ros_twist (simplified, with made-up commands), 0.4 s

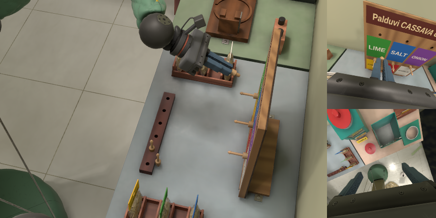R 694 -256 1227, 0 0 -100, 0 -100 0, 110. L 702 444 1004, 88 17 -44, 19 -98 0, 7. Base. Camera 901 -349 1950, -25 52 -81, 90 43 -1

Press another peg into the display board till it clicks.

right_twist: {linear: {x: 0.000, y: 0.000, z: 0.000}, angular: {x: 0.00, y: 0.00, z: 0.00}}
right_gripper: {position: 0.110}
left_twist: {linear: {x: 0.078, y: 0.064, z: 0.062}, angular: {x: 0.14, y: -0.70, z: 0.01}}
left_gripper: {position: 0.000}
cmd_vel: {linear: {x: 0.000, y: 0.000}, angular: {z: 0.000}}
